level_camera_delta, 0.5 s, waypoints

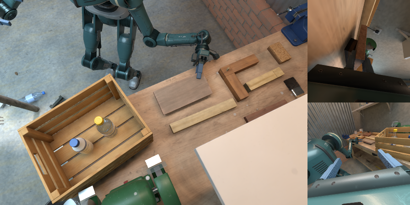R -560 608 600, 97 18 -16, -16 0 -99, 110. L 203 875 439, -18 17 -97, 9 -98 -19, 20. Camera 924, -1 94 33, 100 1 0

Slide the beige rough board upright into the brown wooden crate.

R500500500 L466334448478524482480
